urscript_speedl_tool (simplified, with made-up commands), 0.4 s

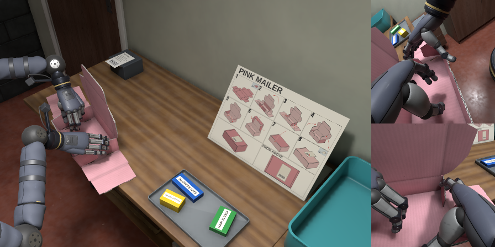R -367 916 907, -4 83 56, 100 1 6, 96, tips 15 -36 106, 22 130 107, 3 131 108, -13 131 105, -31 125 83. L -432 896 983, -11 99 -9, -66 0 75, 46, tips 15 -16 124, 24 -77 126, 7 -78 125, -10 -40 66, -22 -39 60. Base. Camera 1750, 0 67 74, 100 0 0

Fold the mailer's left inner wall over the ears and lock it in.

right: speedl(in_tool([0.000, 0.000, 0.000, 0.00, 0.00, 0.00]), a=5)
right: rq_move(0)
right: set_thumb([-0.003, 0.000, 0.000])
right: set_index([0.000, 0.000, 0.000])
right: set_middle([0.002, -0.002, 0.001])
right: set_ring([0.000, 0.000, 0.000])
right: set_little([0.000, 0.000, 0.000])
left: speedl(in_tool([0.022, 0.002, 0.125, 0.00, 0.01, 0.00]), a=5)
left: rq_move(131)
left: set_thumb([0.000, 0.000, 0.000])
left: set_index([0.000, 0.000, 0.000])
left: set_middle([0.000, 0.000, 0.000])
left: set_ring([0.000, 0.000, 0.000])
left: set_little([0.000, 0.000, 0.000])
set_base([0.000, 0.000, 0.000])
